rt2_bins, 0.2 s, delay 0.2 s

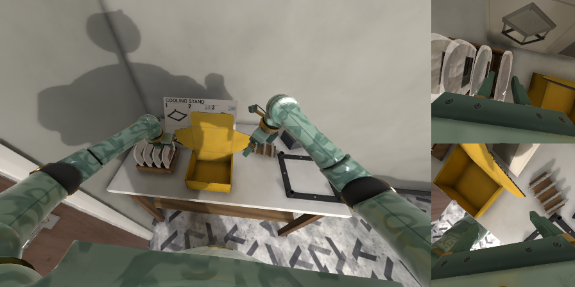R 507 -111 250, 14 19 -97, 82 -57 0, 110. L 555 305 133, 30 0 -95, -1 -100 0, 36. Base. Head 6 49. Camera 104 8 702, 66 7 -75, 10 -99 0

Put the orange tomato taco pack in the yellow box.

0 128 128 128 128 128 128 0 128 128 128 128 128 128 254 128 128 128 128 128
